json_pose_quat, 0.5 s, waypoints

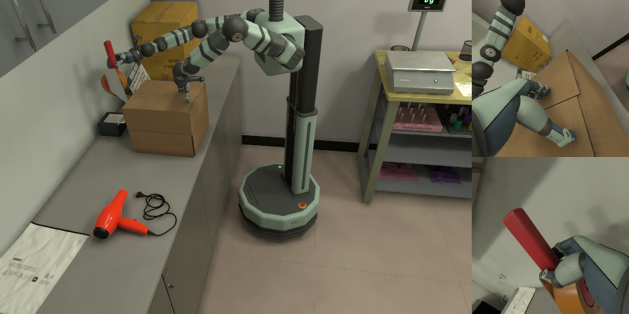R 798 -98 1199, 44 90 0, 90 -44 -6, 15, tips 6 24 103, 18 52 104, 3 52 106, -11 52 104. L 508 58 1064, 0 -3 -100, 4 100 -3, 81, tips 14 8 102, 18 -89 104, 4 -90 105, -10 -90 102. Base. Camera 653 1513 1895, -19 -74 -64, -96 28 -4
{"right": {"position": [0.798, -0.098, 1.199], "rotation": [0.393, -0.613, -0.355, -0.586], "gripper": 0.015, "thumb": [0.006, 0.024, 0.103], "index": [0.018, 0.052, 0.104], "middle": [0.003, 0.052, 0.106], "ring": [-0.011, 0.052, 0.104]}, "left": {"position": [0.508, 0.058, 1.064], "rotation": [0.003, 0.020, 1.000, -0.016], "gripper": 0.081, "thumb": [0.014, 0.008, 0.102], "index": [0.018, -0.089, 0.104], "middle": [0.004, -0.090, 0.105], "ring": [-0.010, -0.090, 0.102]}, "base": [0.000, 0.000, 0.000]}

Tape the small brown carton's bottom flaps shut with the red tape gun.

{"right": {"position": [0.798, -0.100, 1.201], "rotation": [0.493, -0.671, -0.236, -0.502], "gripper": 0.000, "thumb": [0.019, 0.070, 0.074], "index": [0.017, 0.030, 0.093], "middle": [0.004, 0.032, 0.095], "ring": [-0.010, 0.038, 0.098]}, "left": {"position": [0.508, 0.059, 1.057], "rotation": [-0.001, 0.018, 1.000, -0.019], "thumb": [0.015, 0.007, 0.103], "middle": [0.004, -0.091, 0.105]}}
